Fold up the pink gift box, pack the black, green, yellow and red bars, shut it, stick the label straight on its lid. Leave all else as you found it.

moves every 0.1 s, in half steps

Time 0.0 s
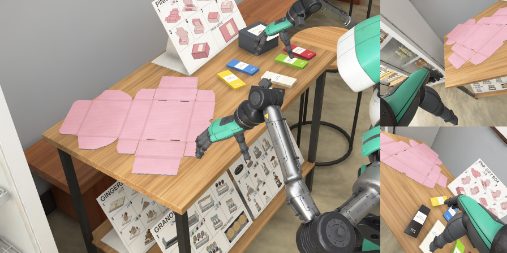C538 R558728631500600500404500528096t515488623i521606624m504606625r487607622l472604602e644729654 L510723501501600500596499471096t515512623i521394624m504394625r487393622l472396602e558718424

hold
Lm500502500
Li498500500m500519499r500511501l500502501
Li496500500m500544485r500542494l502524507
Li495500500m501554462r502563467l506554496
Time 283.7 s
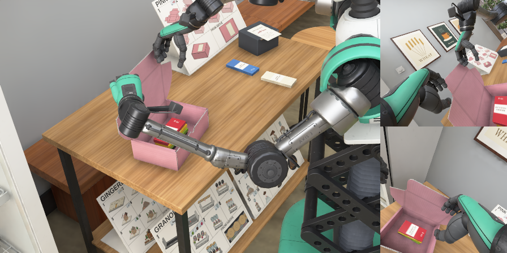C538 R474695576488598487412495547052t515514624i521581625m504581625r488582622l473584609e550672639 L451696531487573567518568429026t515474624i521433625m504432625r488432622l472430609e533713478

R502464586484508512500t500499500r500498500l500498500 L492514486516486472500r500499500
R500484592483508514500t500505500i500498500m500499500e548514577 L492514486516486475500
R497502595484508515500t500502500m500498500e556520576 L492512483516484475500t500501500i500499500m500499500l500499500
R495520593484506515500t500504500i500498500r500499500l500499500e559530568 L492514483516484472500
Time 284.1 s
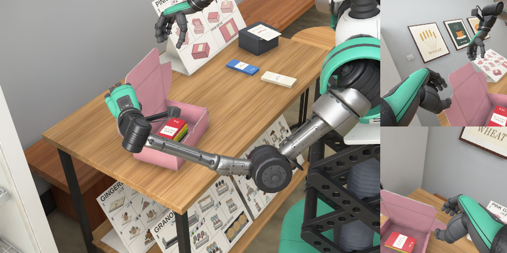C538 R474691595477594476415492553048t515516624i521579625m504580625r488580622l473582609e560675654 L450699528493567574539570440028t515475624i521432625m504432625r488431622l472429609e536717477

R494532589484506515500t500499500m500498500r500498500l500499500e564536561 L492512483516486472500
R496542585483508514500t500499500r500499500l500499500e567538554 L493516485516486472500
R498550584481508515500t500499500r500499500l500498500e567536549 L493514485514486473500t500501500r500499500l500499500
R497554579483508517500t500505500i500497500m500499500 L493514485514486473500
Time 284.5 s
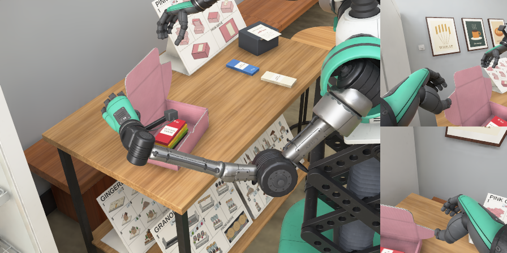C538 R472699613465587466419491558047t515516624i521578625m504578625r488579622l473580609e574683667 L448702525498559581559566453029t515475624i521431625m504431626r488430622l473428609e539720477

R497558577481508518500t500502500i500498500m500498500r500498500 L493514485516484472500i500499500m500499500
R501564571479510519500t500504500i500498500 L493516485516484472500
R504568569478510520500t500499500r500498500l500498500 L493514485516484472500t500501500r500499500l500499500
R506564559476510522500m500499500 L493514485516486472500
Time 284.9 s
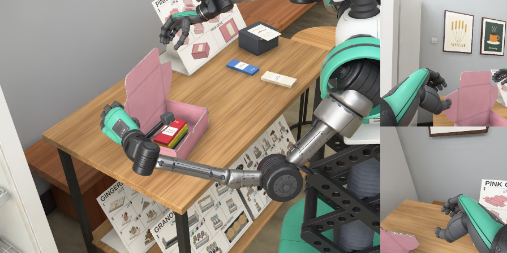C538 R472712628451576456425489565042t515519624i521576626m504576625r488577622l473579609e589690673 L446704522500549587577556469031t515476624i521430625m503430626r487430622l473428609e542723476

R510560548476512522500t500499500r500498500 L493516485516486472500i500499500
R517550530476512522500t500505500i500497500m500499500r500499500 L492516483514484473500
R521540517476510522500t500502500i500498500m500498500r500499500l500499500 L492514483514484473500t500501500m501499500
R527528502475510520500t500503500i500497500 L495512484516486472500
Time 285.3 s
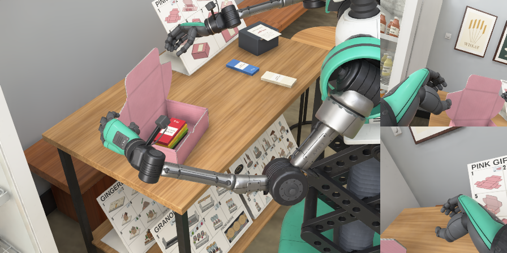C538 R474723635437558449432490573038t515521624i521574626m504575625r488575622l473577609e600696675 L445707519499539592590541484032t515477624i521429625m504430626r487429622l473427609e545726475

R530516486475510520500t500499500i500499500r500498500l500498500 L496514485516486472500m500499500r500499500l500499500
R534502473476510522500e535526495 L495514484517484473500
R538488462476510522500t500501500i500499500 L495516484514484473500i500499500m500499500
R541474449478510520500t500501500i500500499m500499500 L493514485514486473500
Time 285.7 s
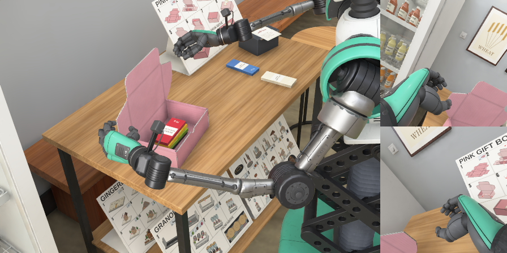C538 R481723630426538445439494579038t515520624i521572625m504574625r488573622l473576609e608702674 L443710515495528596597523498033t515477624i521429625m504429626r487428622l473426609e549728474

R541466439478510520500t501500500i500499500m499500500r500499500l499499500 L494516487516486472500t500501500l500499500
R533464435479508519500t500501500m500499500e513562469 L495514494517486473500
R517470435481506515500m500499500l500499500e504584451 L493514508514486476500
R484488441489506509500e475584440 L491516540507492484500
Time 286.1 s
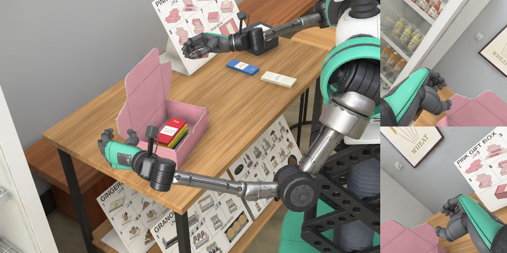C538 R488715617419520445444499583036t515522624i521572625m504573625r488573622l472575609e611714668 L442713514490518598599503510035t515478624i521428625m504428626r487428622l473425609e552730474

R454502449 L491516566
R459506468 L492510550
R483502488 L498504520
hold
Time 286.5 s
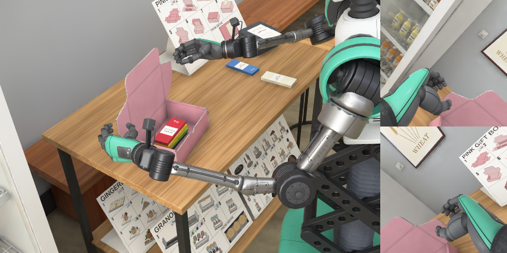C538 R481715610417518446446499584035t515522624i521571625m504572625r488572622l473575609e603722660 L440716524489517598599499511035t515478624i521428625m504428626r487428622l473425609e551731478

hold
hold
R500502500
L498500501
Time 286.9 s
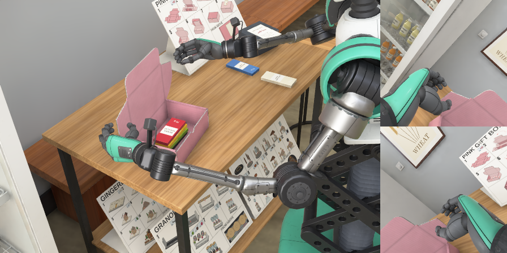C538 R481715610417518446445499584035t515522624i521571625m504572625r488572622l473575609e603722660 L441715524489518598599500511035t515478624i521428625m504428626r487428622l473425609e551731477

L498500501
hold
hold
R481504489r500499500l500499500 L497504522t500499500i500499500m500501500l500501500
